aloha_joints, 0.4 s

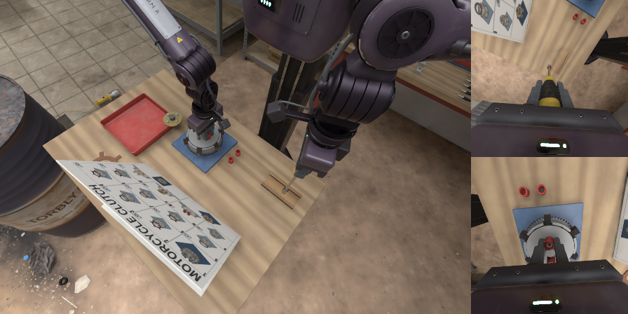R joints 95 18 -128 114 -55 -9 -88, 341 -69 927, 0 0 -100, 100 -1 0, 19. L joints 134 61 -125 133 -80 18 86, 359 247 1142, -1 1 -100, -94 -34 0, 29. Torso joints 862. Base. Camera 611 255 1539, -38 -28 -88, -65 76 4
[2.346, 1.064, -2.189, 2.316, -1.401, 0.312, 1.509, 0.26, 1.664, 0.307, -2.229, 1.983, -0.955, -0.154, -1.540, 0.17, 0.862, 0.000, 0.000, 0.000]

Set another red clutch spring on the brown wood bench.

[2.346, 1.064, -2.189, 2.314, -1.402, 0.313, 1.507, 0.00, 1.740, 0.321, -2.164, 2.033, -1.018, -0.084, -1.496, 0.00, 0.862, 0.000, 0.000, 0.000]
